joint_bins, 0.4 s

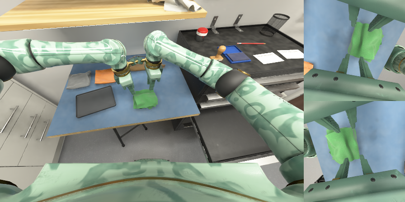R joints 78 8 -69 78 112 -121 1, 513 8 892, -6 11 -99, 97 26 -3, 33. L joints 99 33 -100 103 114 -84 20, 485 99 890, 1 -16 -99, -96 -29 4, 29. Torso joints 281. Base. Head 0 58. Camera 158 0 1301, 53 0 -85, 0 -100 0

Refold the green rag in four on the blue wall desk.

136 134 117 146 133 135 189 77 140 140 122 145 132 126 169 81 128 128 128 128 128 128
